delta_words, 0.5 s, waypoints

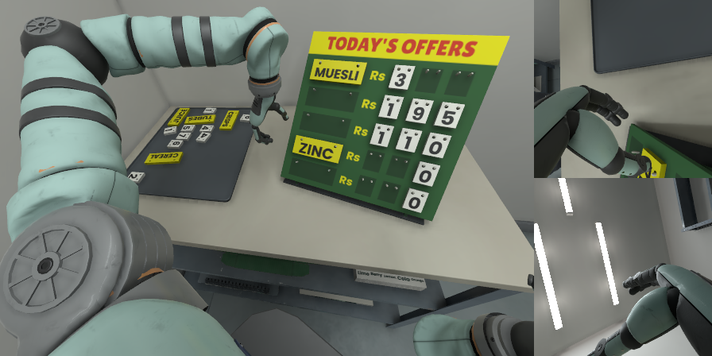R 222 167 13, -26 -88 39, 73 -44 -52, 81, tips 13 -10 103, 18 89 104, 3 90 105. L -9 314 437, 50 81 32, 71 -59 38, 52, tips 13 -7 105, 18 -71 105, 3 -72 106. Base. Head 39 42. Camera 483, -8 75 65, 99 10 0

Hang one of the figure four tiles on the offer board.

R right 0 tipaway 0t500500500i500500500m500500500 L left 145 down 53 away 96 tipnear 2 cw 23 tipleft 16t500500500i500500500m500500500 B500500500
